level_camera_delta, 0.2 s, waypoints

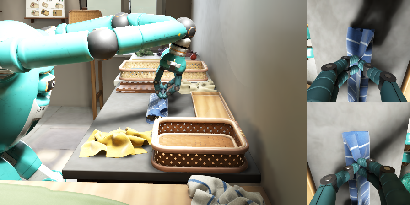R 32 308 1181, -31 95 1, -95 -31 4, 0, tips 0 -8 146, 12 5 147, -12 5 147. L 40 311 1328, -30 95 1, 95 30 -5, 0, tips 0 7 147, 12 -8 148, -12 -6 147. Base. Camera 391, 0 27 96, 100 0 0

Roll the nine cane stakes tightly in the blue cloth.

R507507499500500501500t500520490i500486493m500486493 L507507501501500501501t500478488i500516493m500516492 B500500500
